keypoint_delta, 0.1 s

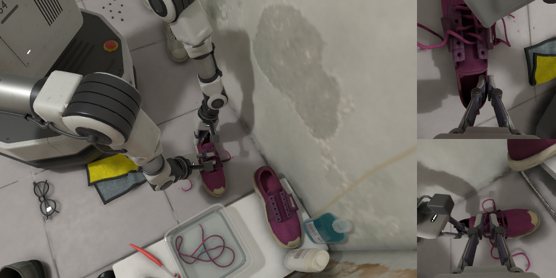R 48 816 288, 65 62 44, 20 41 -89, 13. L 11 884 382, -21 93 -29, -95 -27 -16, 4. Camera 947, 5 91 40, 100 -5 0

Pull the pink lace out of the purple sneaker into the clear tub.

R503518506 L500500500505500500496498499
